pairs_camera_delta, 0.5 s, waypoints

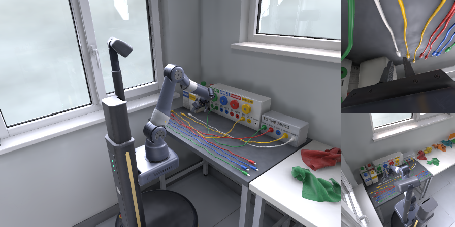R 180 -27 1795, -34 45 83, -82 29 -50, 28. Base. Camera 812, -6 -90 -42

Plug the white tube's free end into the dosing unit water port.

position x=-26 y=+28 z=+54 rotation rx=-0.1 ry=+1.1 rz=+0.6 | base forward=+0 left=+0 turn_left=+0.0
